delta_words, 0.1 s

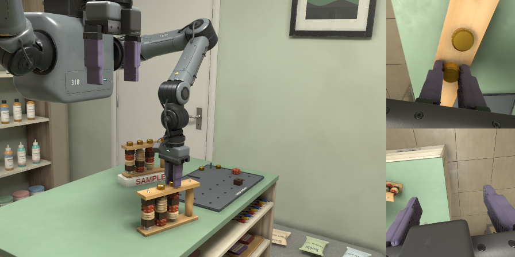R -140 48 674, 0 100 0, -43 0 -90, 94. L -49 414 1145, 0 100 0, -73 0 68, 25. Base. Camera 563, 1 20 98, 100 -4 0

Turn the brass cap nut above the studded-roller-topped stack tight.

R right 0 L right 0 cw 27 close 25 B500500500
